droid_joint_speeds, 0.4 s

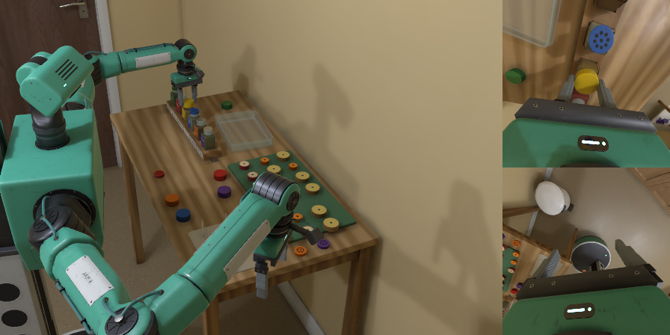R joints 115 69 -95 108 -75 105 -106, 502 -401 285, 0 0 -100, -56 -83 0, 110. L joints 47 88 -46 74 89 -91 -87, 453 763 112, 0 0 -100, -95 -31 0, 44. Torso joints 566. Base. Camera 263 -1279 1154, 18 81 -55, 98 -21 1

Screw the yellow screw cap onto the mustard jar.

[0.00, 0.00, 0.00, 0.00, 0.00, 0.00, 0.00, 0.00, -0.04, -0.01, 0.05, 0.01, -0.02, -0.01, -2.18, 0.71, 0.000, 0.000, 0.000, 0.000]
